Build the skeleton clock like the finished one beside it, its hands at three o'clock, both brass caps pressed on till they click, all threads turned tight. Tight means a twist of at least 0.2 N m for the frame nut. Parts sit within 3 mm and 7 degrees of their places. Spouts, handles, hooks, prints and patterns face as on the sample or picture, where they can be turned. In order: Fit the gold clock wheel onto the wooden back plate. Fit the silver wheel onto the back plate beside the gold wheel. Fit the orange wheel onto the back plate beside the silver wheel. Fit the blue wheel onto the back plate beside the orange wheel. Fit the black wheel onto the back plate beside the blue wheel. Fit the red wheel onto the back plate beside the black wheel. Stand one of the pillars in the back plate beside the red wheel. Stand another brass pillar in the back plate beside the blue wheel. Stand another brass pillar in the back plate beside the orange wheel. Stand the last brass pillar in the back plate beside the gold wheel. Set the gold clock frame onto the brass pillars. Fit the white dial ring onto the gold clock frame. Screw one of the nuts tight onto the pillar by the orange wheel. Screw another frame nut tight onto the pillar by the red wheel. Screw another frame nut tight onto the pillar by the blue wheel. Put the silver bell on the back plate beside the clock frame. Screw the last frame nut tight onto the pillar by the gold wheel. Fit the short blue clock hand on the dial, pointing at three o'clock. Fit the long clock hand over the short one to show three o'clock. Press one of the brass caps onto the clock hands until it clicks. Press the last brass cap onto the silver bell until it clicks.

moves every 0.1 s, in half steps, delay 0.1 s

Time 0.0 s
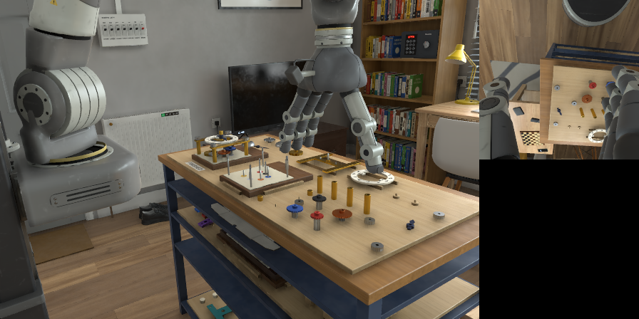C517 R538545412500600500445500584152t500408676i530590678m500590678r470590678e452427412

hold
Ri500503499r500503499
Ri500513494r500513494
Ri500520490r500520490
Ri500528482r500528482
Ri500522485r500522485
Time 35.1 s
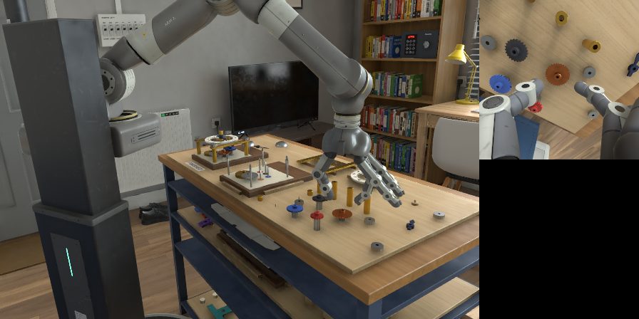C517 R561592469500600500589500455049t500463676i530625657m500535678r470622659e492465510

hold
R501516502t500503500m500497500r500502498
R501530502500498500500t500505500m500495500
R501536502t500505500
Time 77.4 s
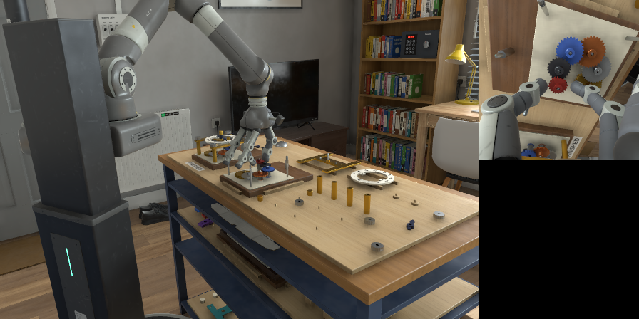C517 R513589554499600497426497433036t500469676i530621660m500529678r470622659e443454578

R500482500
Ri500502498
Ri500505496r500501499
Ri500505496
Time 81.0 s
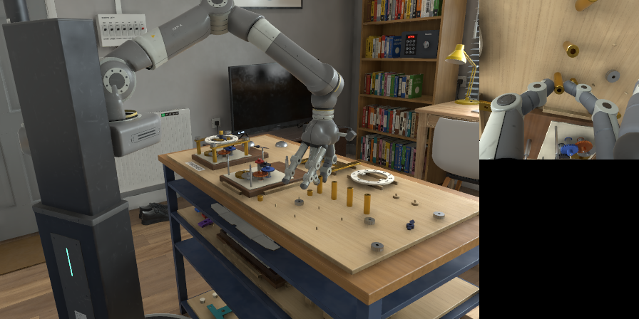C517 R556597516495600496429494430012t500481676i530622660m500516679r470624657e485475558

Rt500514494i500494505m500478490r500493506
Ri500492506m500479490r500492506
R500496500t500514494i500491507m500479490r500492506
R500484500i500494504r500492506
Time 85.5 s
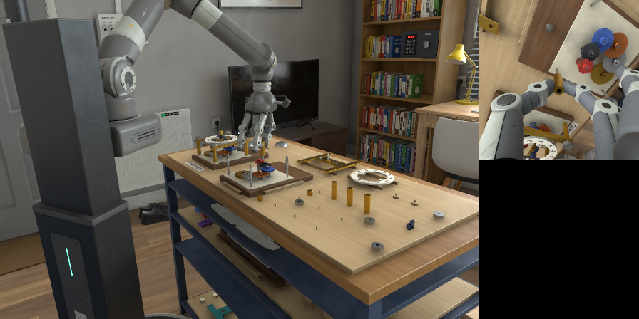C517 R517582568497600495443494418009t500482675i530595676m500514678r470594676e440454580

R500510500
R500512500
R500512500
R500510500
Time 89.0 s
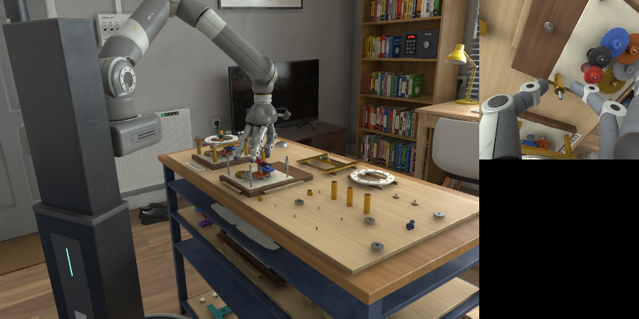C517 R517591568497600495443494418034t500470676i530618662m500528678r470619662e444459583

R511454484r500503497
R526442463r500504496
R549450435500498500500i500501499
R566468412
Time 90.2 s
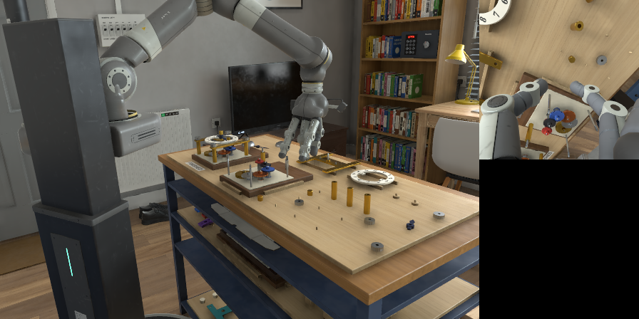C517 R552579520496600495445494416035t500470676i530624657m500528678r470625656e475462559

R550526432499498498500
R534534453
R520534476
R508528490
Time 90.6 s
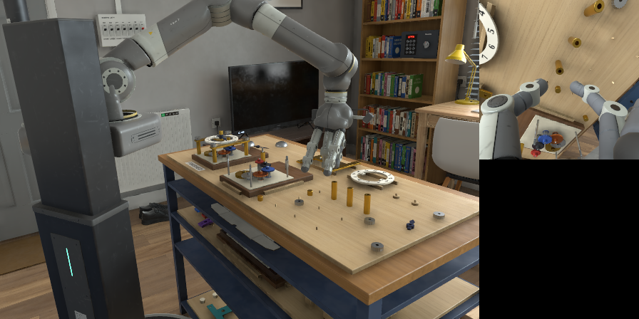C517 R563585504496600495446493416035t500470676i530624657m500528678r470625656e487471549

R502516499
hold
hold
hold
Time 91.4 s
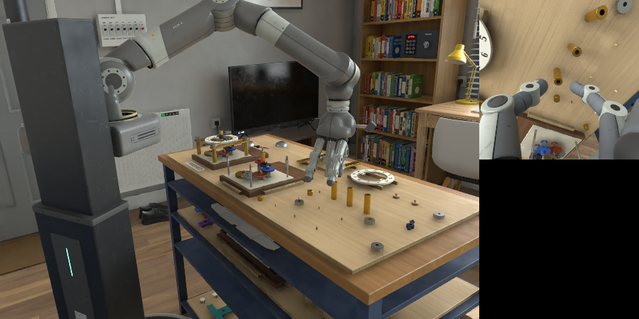C517 R563591503496600495446493416032t500471676i530624657m500526678r470625656e490474548

R500534500m500495500
R500526500t500504500m500495500
R500514500t500504500m500495500
R500504500t500504500m500495500
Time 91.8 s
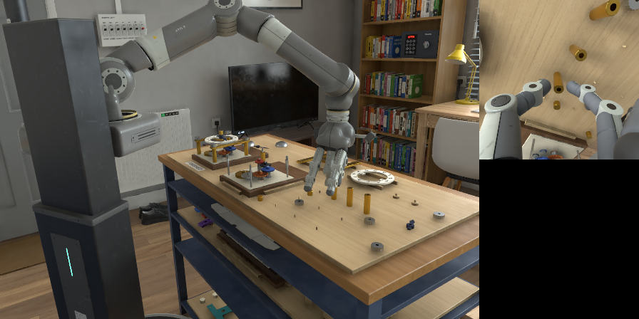C517 R564596503496600495446493416023t500475676i530624657m500521678r470625656e491477548

Rt500504500m500495500
Rt500504500m500495500
Rt500504500m500495500
Rt500504500m500495500
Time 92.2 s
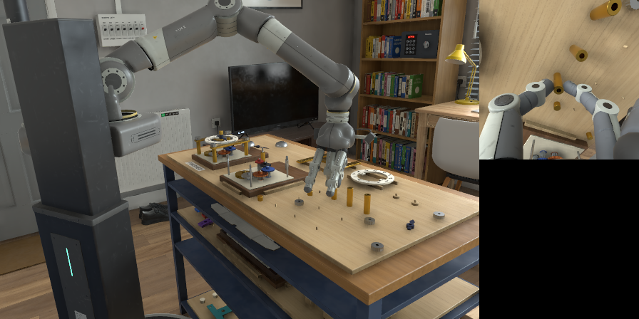C517 R564597503497600495446494416013t500480676i530624657m500516678r470625656e491477548

Rt500502499m500496498r500499501
Rt500507497i500495504m500488494r500495504
Rt500512495i500493506m500480490r500493506
R500498500t500514494i500493506m500479490r500493506
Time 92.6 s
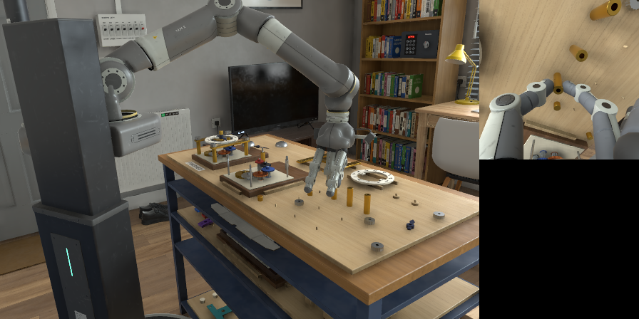C517 R564597503497600495446494416010t500481675i530621660m500514677r470621660e491477548

R500484500i500492506r500492506
R497468502i500492506m500480491r500492506
R483452518i500492506r500492506
R466444537i500492505r500492505
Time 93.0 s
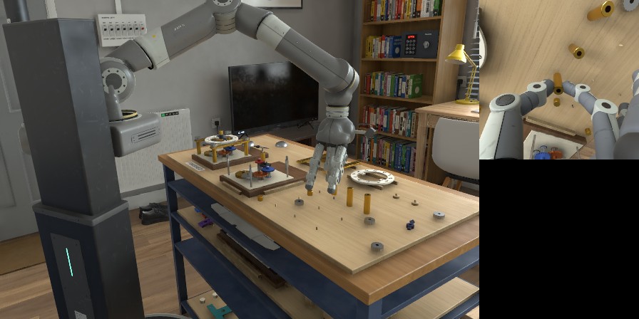C517 R563592504497600495446494416009t500481675i530613666m500514677r470613666e490475548

R451440558500502500500i500492505r500492505
R439442573i500492505r500492505
R432448580i500492505r500492505
R432452580
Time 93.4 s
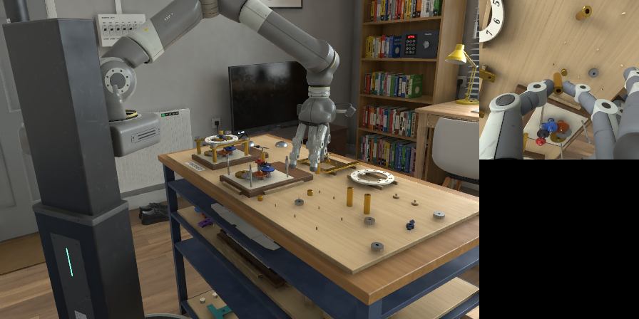C517 R550578519498600495445494417009t500481675i530603673m500514677r470603673e473460559

R437458574
R444466565
R455476553
R465486543499502503500
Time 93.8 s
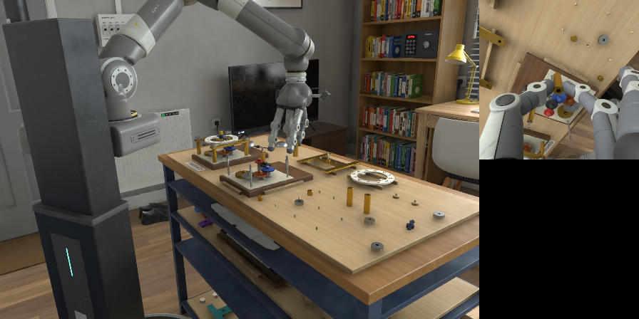C517 R538571533498600495445494417009t500481675i530599675m500514677r470600675e461453564

R476498526
R488506515
hold
R500502500
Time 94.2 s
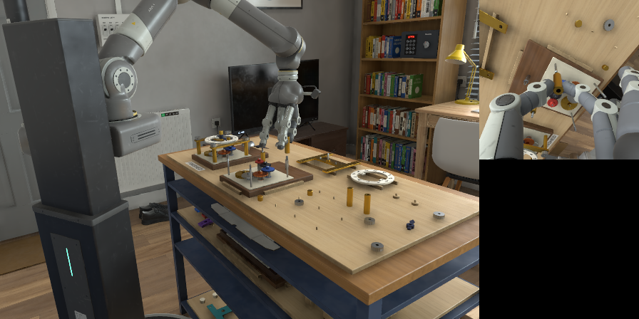C517 R534571538497600494445493417009t500481675i530599675m500514677r470599675e455451567

hold
hold
R500500500
R500504500502500499500
R502508499
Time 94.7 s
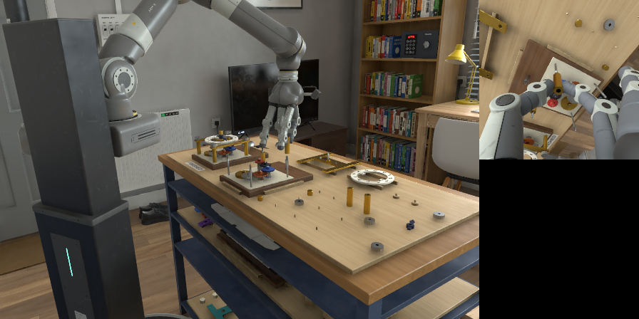C517 R534571538496600494445493417009t500481675i530599675m500514677r470599675e456451567

R502510499
R501512502
R498510501
R498510501
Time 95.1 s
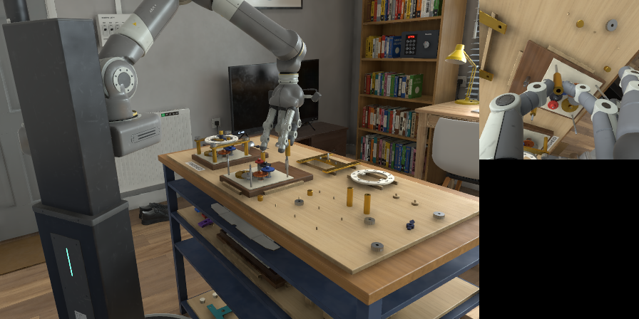C517 R535573538497600495445494417009t500481675i530599675m500514677r470599675e457452567

R500500500
R500498500
hold
hold
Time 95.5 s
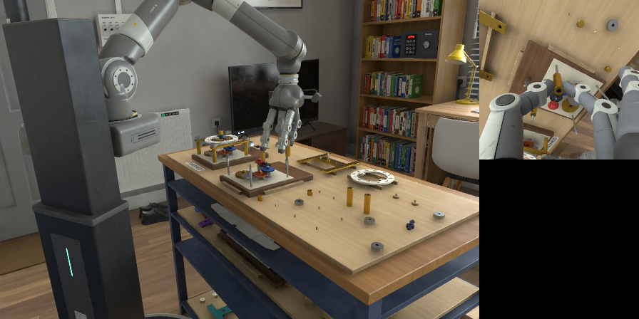C517 R535573538497600495445494417009t500482675i530599675m500514677r470599675e457452567

hold
hold
hold
hold
R500502500
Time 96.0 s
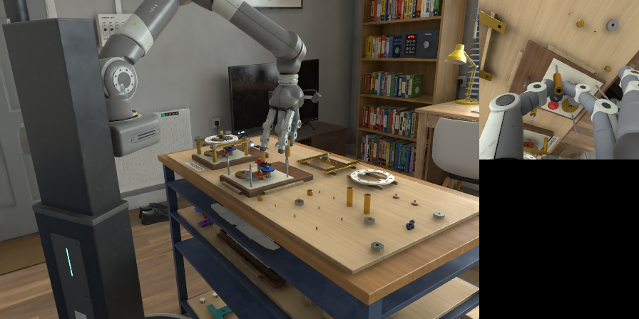C517 R535573538497600495445494417009t500482675i530599675m500514677r470599675e457452567

R500506500
R498510501
R500512500
R500510500
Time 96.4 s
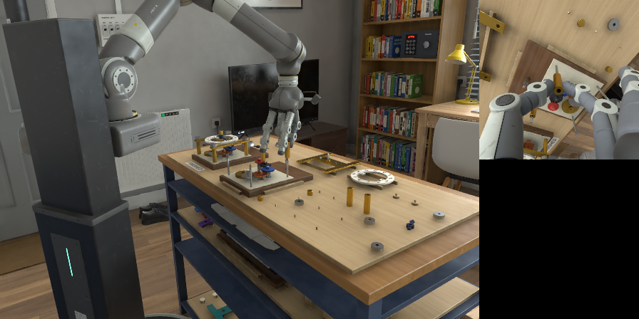C517 R534575538497600495445494417009t500482675i530599675m500514677r470599675e457452567

R500510500
R500510500
R500510500
R500512500
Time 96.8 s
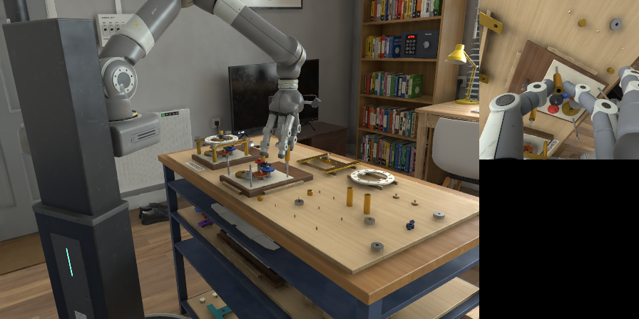C517 R534577538497600495445494417009t500482675i530599675m500514677r470599675e458454568

R500512500
R500510500
R499510498
R499512498
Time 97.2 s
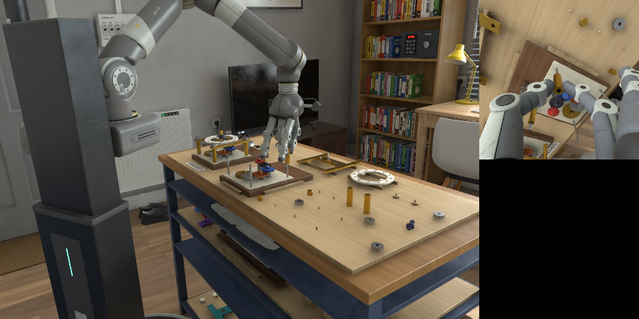C517 R534580538497600495444494417009t500482675i530599675m500514677r470599675e460455568

R500512500
R501510502
R500510500
R500510500
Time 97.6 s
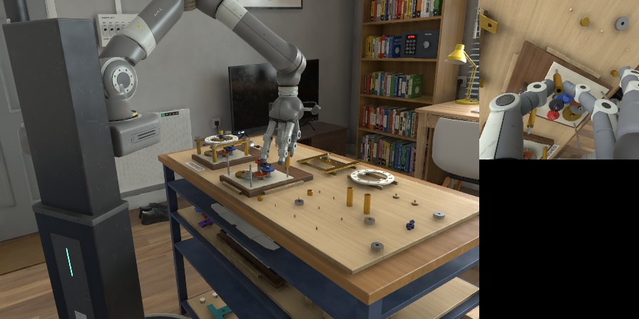C517 R534583538497600495444494417009t500482675i530599675m500514677r470599675e461456569

R500512500
R500512500
R500510500
R500510500
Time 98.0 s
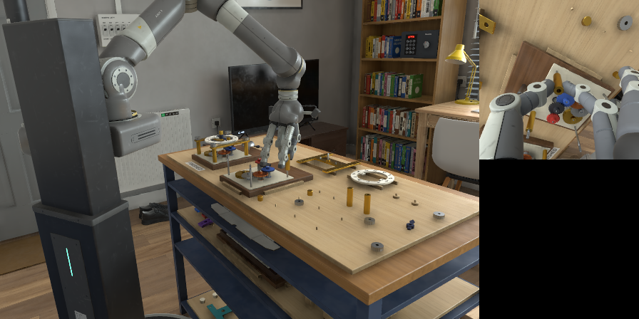C517 R534585538497600495445494417009t500482675i530599675m500514677r470599675e462458569

R502510499
R502510499
R500510500
R500512500
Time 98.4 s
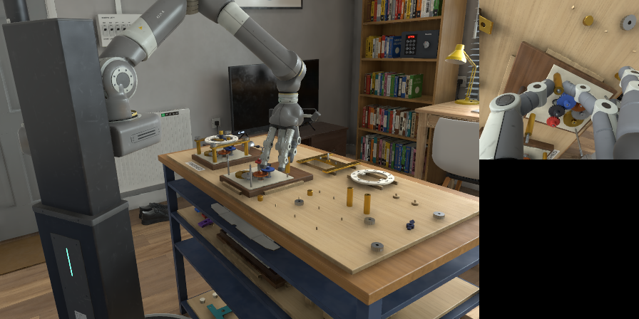C517 R534587538497600495444494417009t500482675i530599675m500514677r470599675e463459569

R500512500
R500512500
R500512500
R502510499
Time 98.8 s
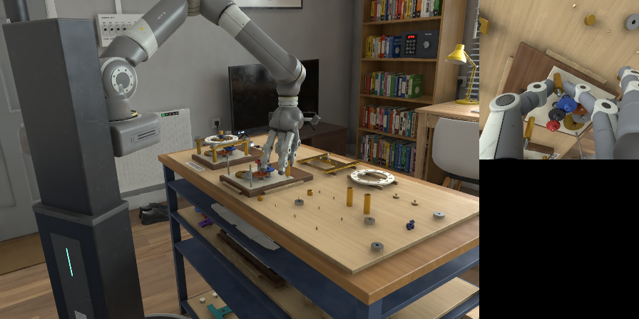C517 R534590538497600495445494417009t500482675i530599675m500514677r470599675e464460570

hold
R500500500502500499500
hold
hold
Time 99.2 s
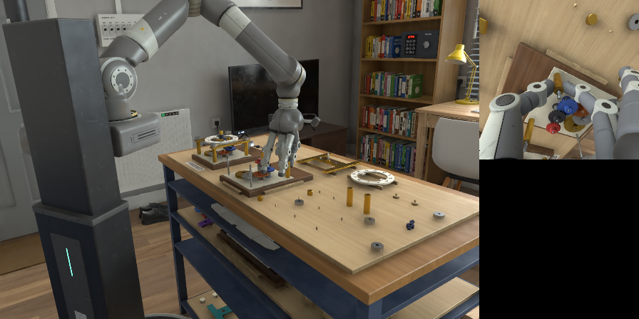C517 R534591538497600496444495417009t500482675i530599675m500514677r470599675e465461570

Rt500508497m500488495
R502498499t500501499m500498499
Rt500499500m500501500
Rt500497500m500502500
Rt500496500m500503500
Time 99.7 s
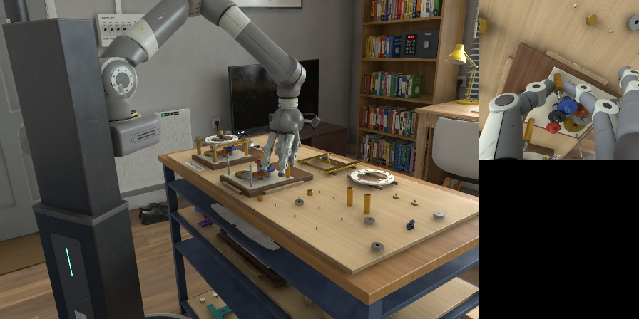C517 R534591538497600496445495417012t500480675i530599675m500516678r470599675e465461569

Rt500493500i500505497m500508500r500505497
Rt500490500i500514491m500511500r500514491
Rt500493501i500515491r500515491
Ri500515490r500515490
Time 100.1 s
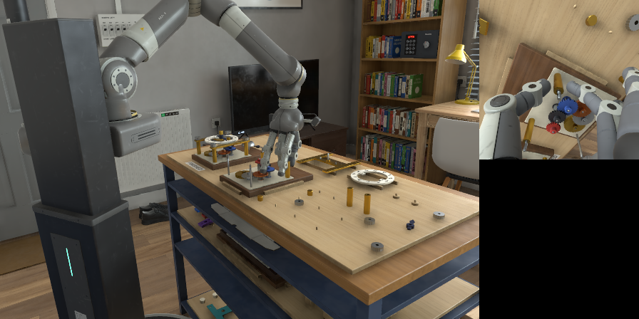C517 R535591538497600496444495417028t500473675i530607670m500524678r470607670e465460569

Ri500513490r500513490
R498494501t500499500i500507494m500501500
R498476501i500505496
R509464488i500505496r500505496
